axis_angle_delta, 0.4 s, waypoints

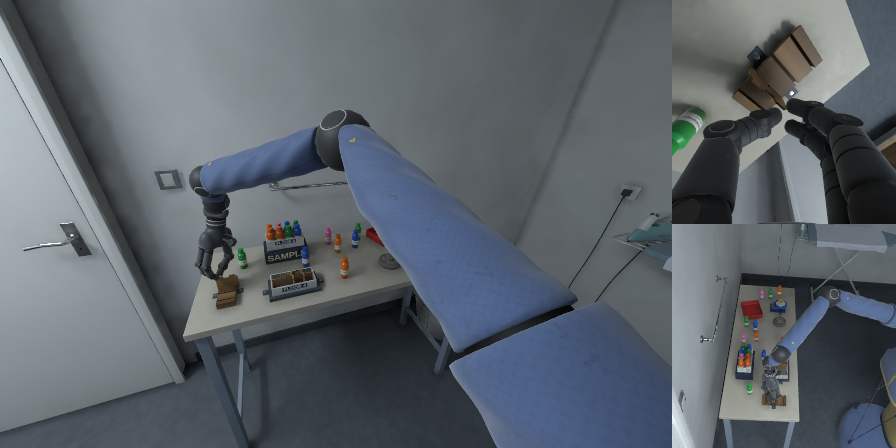R 896 160 86, -7 20 -98, -68 71 19, 3, tips 0 -14 177, 15 12 178, -15 12 178. Base. Head -19 26. Camera 145 -32 598, 85 -29 -44, -33 -94 0

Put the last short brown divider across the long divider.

position: 0.0 -0.1 -1.5; gripper: 0.3; thumb: 0.0 0.1 0.0; index: 0.0 0.0 0.0; middle: 0.0 0.0 0.0
base: 0.0 0.0 0.0
